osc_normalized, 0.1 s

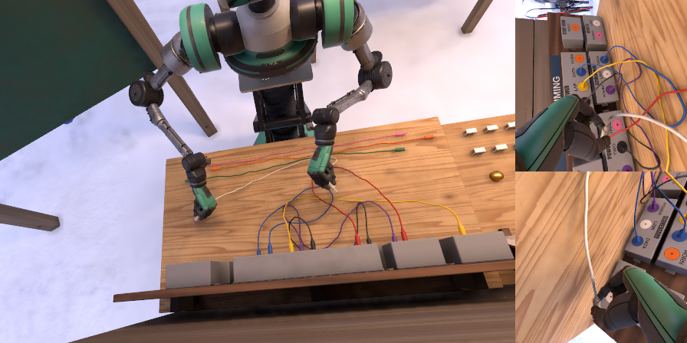R 513 -353 71, 51 -64 -57, 58 75 -32, 1, tips 17 36 124, 17 59 126, 7 45 63, -10 43 56, -22 42 50. L 484 130 153, 62 42 -66, -58 82 -2, 2, tips 15 -35 124, 16 -58 125, 7 -45 63, -10 -43 56, -22 -42 51. Base. Camera 750 26 1021, -37 -14 -92, 8 98 -18

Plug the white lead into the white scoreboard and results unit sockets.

[0.042, -0.012, -0.006, -0.012, 0.009, 0.088, 1.00, 0.000, 0.000, 0.000, 0.000, 0.000, 0.000, 0.000, 0.000, 0.000, 0.000, 0.000, 0.000, 0.000, 0.000, 0.000, 0.045, -0.144, 0.005, -0.009, 0.002, -0.100, 1.00, 0.000, 0.000, 0.000, 0.000, 0.000, 0.000, 0.000, 0.000, 0.000, 0.000, 0.000, 0.000, 0.000, 0.000, 0.000, 0.000, 0.000, 0.000]
